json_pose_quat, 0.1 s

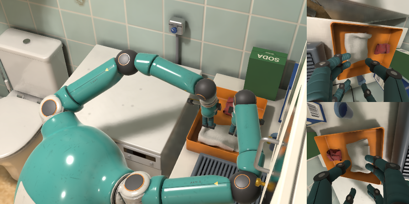R 573 -236 1020, 28 20 -94, -88 -34 -33, 34, tips 0 -26 145, 12 25 147, -12 26 147. L 530 -147 1023, 34 6 -94, 85 41 33, 34, tips 0 26 145, 12 -25 146, -12 -25 147. Base. Camera -292 -765 2181, 45 53 -72, 74 -67 -3
{"right": {"position": [0.573, -0.236, 1.020], "rotation": [0.164, -0.816, 0.551, -0.060], "gripper": 0.034, "thumb": [0.000, -0.026, 0.145], "index": [0.012, 0.025, 0.147], "middle": [-0.012, 0.026, 0.147]}, "left": {"position": [0.530, -0.147, 1.023], "rotation": [0.126, 0.528, 0.831, 0.119], "gripper": 0.034, "thumb": [0.000, 0.026, 0.145], "index": [0.012, -0.025, 0.146], "middle": [-0.012, -0.025, 0.147]}, "base": [0.000, 0.000, 0.000]}

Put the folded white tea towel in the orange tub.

{"right": {"position": [0.569, -0.229, 1.022], "gripper": 0.055, "thumb": [0.000, -0.039, 0.145], "index": [0.012, 0.038, 0.147], "middle": [-0.012, 0.038, 0.147]}, "left": {"position": [0.523, -0.138, 1.025], "rotation": [0.126, 0.528, 0.831, 0.118], "gripper": 0.055, "thumb": [0.000, 0.039, 0.145], "index": [0.012, -0.038, 0.146], "middle": [-0.012, -0.038, 0.147]}}
